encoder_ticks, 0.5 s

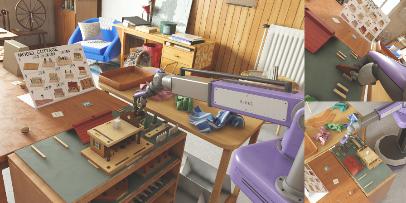R joints -13 78 187 11 -42 -17, 780 209 59, 0 0 -100, 91 42 0, 3, tips 17 49 119, 24 67 123, 6 67 124, -9 31 78, -18 32 70. Torso joints 653. Base. Camera -299 714 692, 80 -42 -43, -42 -90 10
1899,2932,187,2169,1574,1850,3,17,49,119,24,67,123,6,67,124,-9,31,78,-18,32,70,653,0,0,2048

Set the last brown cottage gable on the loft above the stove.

1867,3008,172,2108,1507,1949,0,19,64,109,23,62,123,7,62,123,-9,31,78,-18,32,71,653,0,0,2048
